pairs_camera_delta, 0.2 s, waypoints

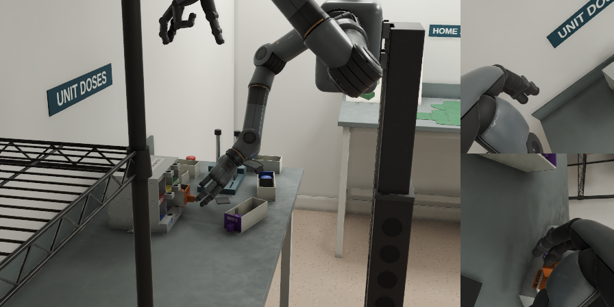R -80 131 1924, -69 64 34, -19 30 -94, 72, tips 17 3 124, 28 91 125, 6 91 124, -13 40 67. L -82 -256 1356, 0 95 31, 98 7 -20, 96, tips 17 13 122, 29 -106 123, 6 -107 125, -13 -40 67. Base. Camera 771, 0 -95 -31

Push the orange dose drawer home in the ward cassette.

R: position x=-3 y=+0 z=+1 grip=+1 thumb thumb_x=+0 thumb_y=+0 thumb_z=+0 index index_x=+0 index_y=+1 index_z=+0 middle middle_x=+0 middle_y=+0 middle_z=+0 ring ring_x=+0 ring_y=+0 ring_z=+0 | L: position x=+0 y=+0 z=+0 thumb thumb_x=+0 thumb_y=+0 thumb_z=+0 ring ring_x=+0 ring_y=+0 ring_z=+0
